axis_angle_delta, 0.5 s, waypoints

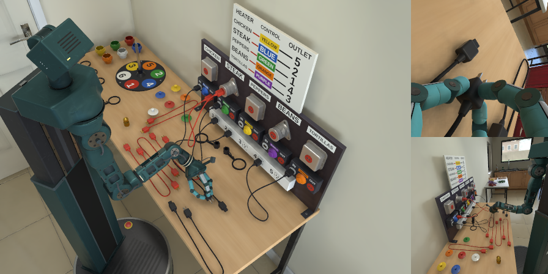R 409 203 51, 70 -48 -52, -27 -86 43, 17, tips 0 -22 152, 6 4 150, -18 10 152. Base. Camera 704 -571 1308, -25 63 -73, 92 38 1

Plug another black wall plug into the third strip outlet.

position: 2.8 7.5 5.2; rotation: -0.15 -0.14 0.98 27.9; gripper: 0.1; thumb: 0.0 1.7 -0.7; index: -1.2 -0.7 -0.8; middle: 2.0 -1.4 -1.3
base: 0.0 0.0 0.0
